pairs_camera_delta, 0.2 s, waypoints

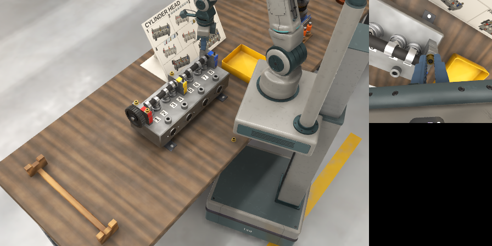R 80 -325 1642, 1 61 79, 15 -78 60, 12. Base. Camera 1312, 0 -61 -80

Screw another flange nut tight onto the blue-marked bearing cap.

position x=-1 y=+0 z=+0 rotation rx=+0.4 ry=+32.0 rz=+41.4 grip=-6 | base forward=+0 left=+0 turn_left=+0.0
